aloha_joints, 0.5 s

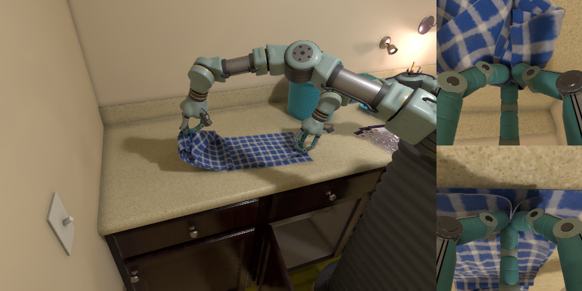R joints 80 -18 -99 61 -113 71 96, 462 271 19, 3 34 -94, -81 55 17, 1, tips 0 -10 144, 7 6 143, -5 3 143. L joints 110 32 117 47 -101 -71 -97, 501 735 169, 22 22 -95, -72 70 -1, 4, tips 0 12 145, 8 -4 144, -8 -5 145. Torso joints 444. Camera -286 857 674, 77 -23 -59, -28 -96 1
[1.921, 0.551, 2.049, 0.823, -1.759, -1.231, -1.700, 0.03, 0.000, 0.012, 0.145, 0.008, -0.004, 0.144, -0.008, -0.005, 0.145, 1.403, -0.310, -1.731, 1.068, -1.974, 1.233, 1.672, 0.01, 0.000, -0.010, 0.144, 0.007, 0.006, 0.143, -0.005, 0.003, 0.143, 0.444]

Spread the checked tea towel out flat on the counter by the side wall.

[1.922, 0.550, 2.048, 0.824, -1.759, -1.230, -1.701, 0.00, 0.000, 0.006, 0.142, 0.003, -0.001, 0.141, 0.000, -0.001, 0.140, 1.490, -0.295, -1.693, 1.123, -1.945, 1.292, 1.683, 0.00, 0.000, -0.007, 0.143, 0.003, 0.002, 0.140, -0.001, 0.001, 0.141, 0.444]
